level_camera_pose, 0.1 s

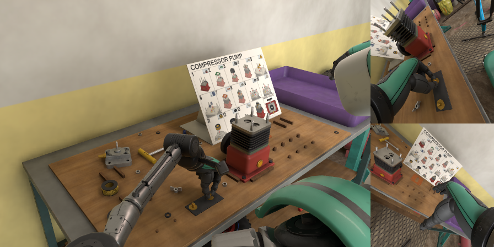R 491 291 842, -1 100 0, -64 -1 77, 96, tips 15 -12 123, 21 106 124, 4 106 125, -13 107 122, -28 104 102. L 71 549 652, -1 100 0, -65 0 -76, 0, tips 15 -38 124, 16 -56 126, 6 -44 65, -10 -41 58, -22 -41 52. Base. Camera 578, 0 46 89, 100 -1 0
R623573460499600500436499577096t500500500i500500500m500500500r500500500l500500500 L518637413499600500435500424000t500500500i500500500m500500500r500500500l500500500 B500500500

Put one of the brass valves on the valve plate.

Rt500500501m500501500 L518636413t501492498i501508498m500500499r499499499
